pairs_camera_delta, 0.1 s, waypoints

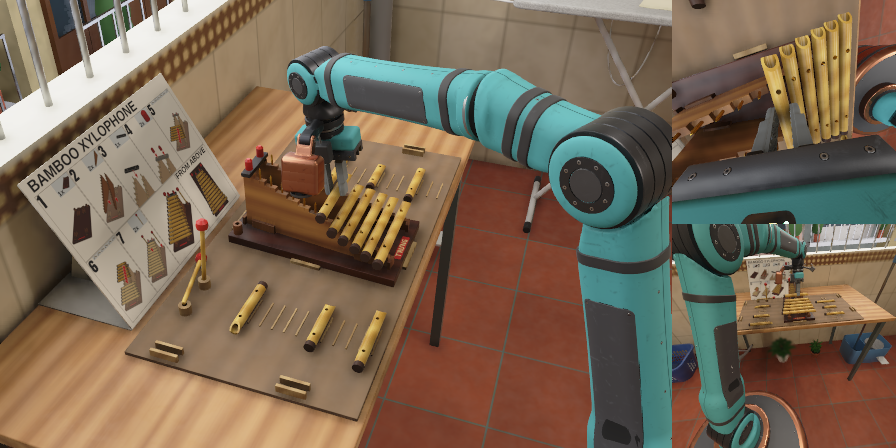R 0 -68 1320, 14 82 56, 93 8 -35, 17. Camera 1646, 0 -80 -60

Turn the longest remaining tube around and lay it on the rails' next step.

position x=+0 y=+11 z=+8 grip=-17
